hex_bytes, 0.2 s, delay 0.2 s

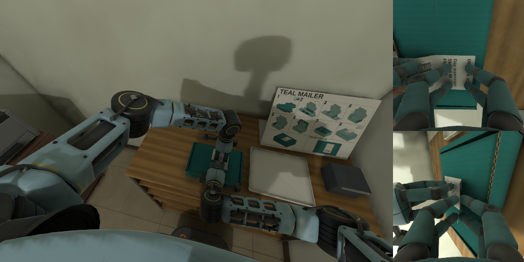R 85 593 262, 19 59 79, -14 81 -57, 0, tips 19 -6 130, 19 9 131, -19 8 131, -19 -8 130. L 113 603 329, 0 100 0, 24 0 97, 22, tips 19 18 131, 19 -20 131, -19 -19 131, -19 19 131. Base. Camera 1546, 0 79 61, 100 0 0

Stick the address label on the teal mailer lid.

7FF7FF7E88068B4886DA18007F480D80081C803800800800800800800802806803800800800CD2800800800800800800800800800800800800800800800
